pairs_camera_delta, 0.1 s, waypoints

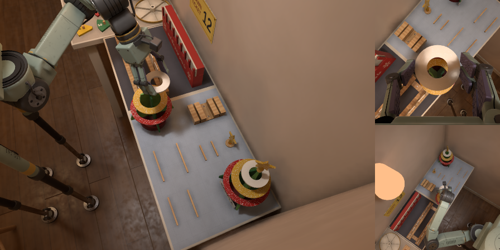R -91 -135 716, 34 59 73, -46 78 -42, 77. Base. Camera 859, 4 -45 -89

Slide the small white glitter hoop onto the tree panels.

position x=-31 y=-15 z=+10 rotation rx=+0.5 ry=-3.3 rz=-5.3 grip=-9 | base forward=+0 left=+0 turn_left=+0.0
